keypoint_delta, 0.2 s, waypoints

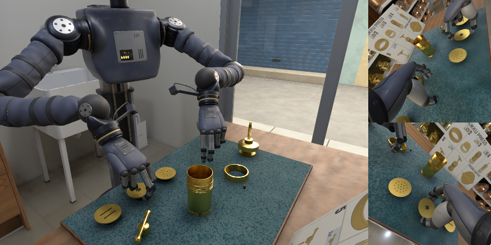R -119 379 482, 1 100 -1, 82 -2 -57, 53, tips 14 12 125, 23 80 126, 6 79 125, -10 42 59, -21 41 54. L 59 353 617, 0 100 0, -5 0 100, 53, tips 15 -13 124, 24 -81 125, 7 -81 125, -10 -40 66, -21 -39 60. Camera 1214, 0 39 92, 100 1 0

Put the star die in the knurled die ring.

R500500500513499491488500509t500506500i500497500m500497499r501500500l500500500 L511501494505499514495499484t500510500i500490500m500490500r500500500l500500500
